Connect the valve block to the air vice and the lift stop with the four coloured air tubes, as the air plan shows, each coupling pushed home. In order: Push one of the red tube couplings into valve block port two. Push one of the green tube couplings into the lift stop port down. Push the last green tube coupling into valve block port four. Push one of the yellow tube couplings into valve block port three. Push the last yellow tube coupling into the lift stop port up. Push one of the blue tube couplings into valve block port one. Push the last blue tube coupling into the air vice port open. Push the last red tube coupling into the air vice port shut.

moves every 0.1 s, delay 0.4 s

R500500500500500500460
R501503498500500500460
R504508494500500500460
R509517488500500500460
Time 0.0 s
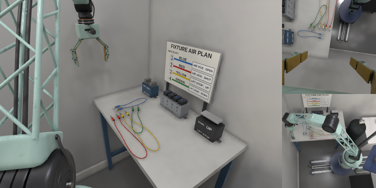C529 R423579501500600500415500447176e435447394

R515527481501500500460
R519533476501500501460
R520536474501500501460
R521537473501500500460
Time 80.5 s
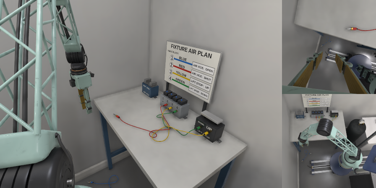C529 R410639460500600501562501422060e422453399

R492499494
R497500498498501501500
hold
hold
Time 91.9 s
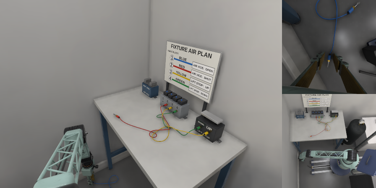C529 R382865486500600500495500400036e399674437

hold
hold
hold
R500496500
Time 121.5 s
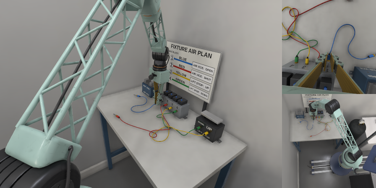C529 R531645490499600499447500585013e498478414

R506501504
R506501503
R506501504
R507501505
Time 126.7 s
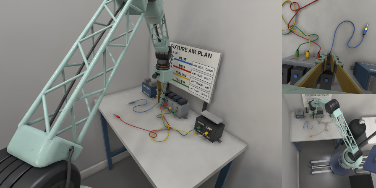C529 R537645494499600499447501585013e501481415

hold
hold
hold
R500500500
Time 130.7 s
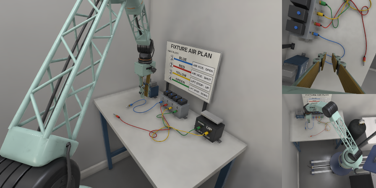C529 R507636500499600501431500427027e483472415

R487501507500470501500
R486503507500471501500
R482507509500473501500
R480510511501475500500
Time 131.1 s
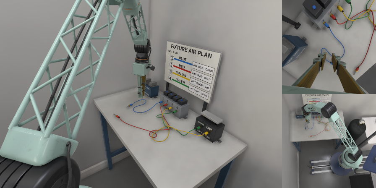C529 R501636502498600501470500405027e480473417

R479513511500480500500
R479512509500485500500
R484511508501490501500
R490508505501494501500
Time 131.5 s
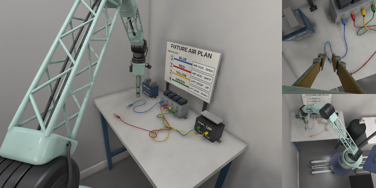C529 R494639506497600499511500401027e476476420

R496503502501497501500
hold
hold
hold
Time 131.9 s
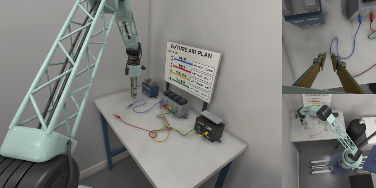C529 R487643510497600498528499404027e472480424

hold
R499500499500498500500
R498500498500494500500
R498500495500490500500
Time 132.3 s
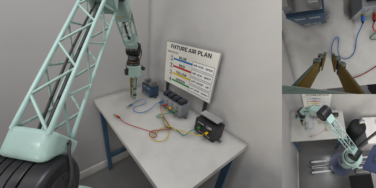C529 R487643510496600499529500404027e472480424

R497499493500486500500
R496499491500483500500
R496500491500482500500
R496500491500483500500
R496499492500485500500
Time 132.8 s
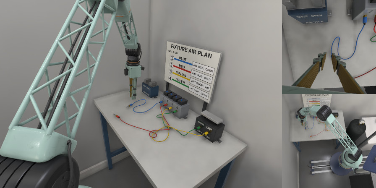C529 R486643508496600499539500408027e472479423

R497499494499489500500
R499500496499493500500
hold
R500500499500499500500
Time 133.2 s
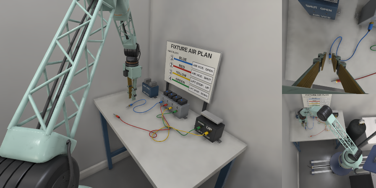C529 R484643505497600499561501421027e471477422

hold
hold
hold
R500505500
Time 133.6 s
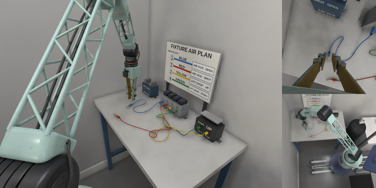C529 R484643503497600498568500427027e470476422

R500510500
R500517501500499500500
R500521500
R500521500
R500517500
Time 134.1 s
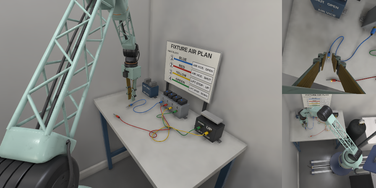C529 R484645503497600498568500427027e470477423

R500511500
R500508500
hold
R500501500
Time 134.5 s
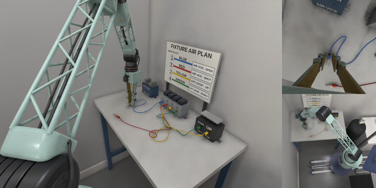C529 R484653503497600497569500428027e471482426

R500500500500500499480
hold
R500500500500500500500
hold
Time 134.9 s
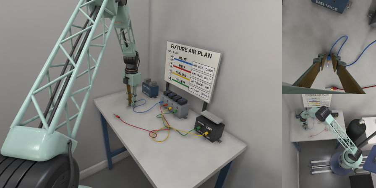C529 R484655503497600498569500428027e471484427

hold
hold
hold
hold
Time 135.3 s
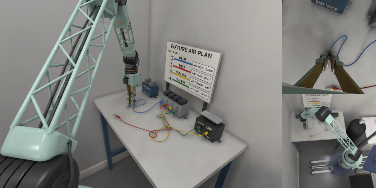C529 R484655503498600497569500428013e471484427

R500497500
R500493500
R501485503500504500500
R503479506500508500500
R505474510499514500500
R506474513500520500500
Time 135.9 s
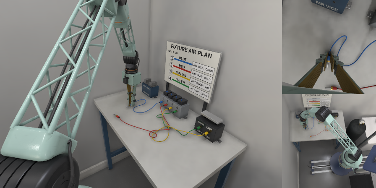C529 R484654503498600498569500428013e471483426

R506479513500525500500
R505485512500529500500
R504493510500530500500
R503498507500530500500
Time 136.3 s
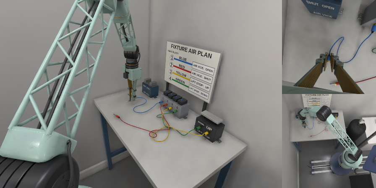C529 R486644507498600498553500415013e471479424

R503500505501530500500
R502499505501530500500
R502499505501529499500
R502499506500529499500
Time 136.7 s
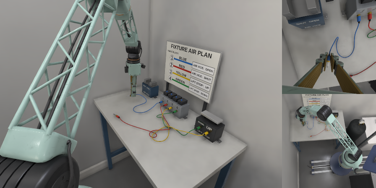C529 R488640511497600499512499401013e472479424

R503499505500530499500
R503499505500530500500
R502500505500530500500
R502500505500530500500
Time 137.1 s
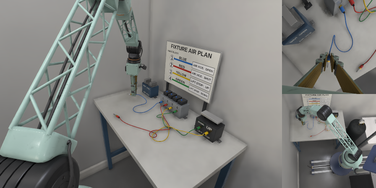C529 R489639513498600501468500405013e473479424

R502500505500530500500
R503499505500529500500
R503498506500529500500
R502499506500530499500
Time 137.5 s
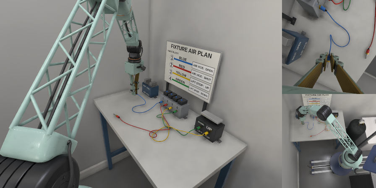C529 R490639516498600501430500429013e473480424

R502499505500530499500
R502500505500530500500
R503499505500530500500
R503500505500530500500
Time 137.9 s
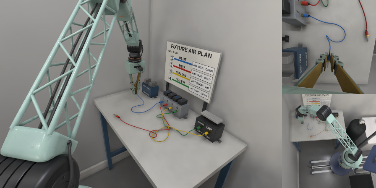C529 R491639518499600502406500467013e473482425

R502500505500530500500
R502500505500530500500
R502499505500530500500
R503499506500529500500
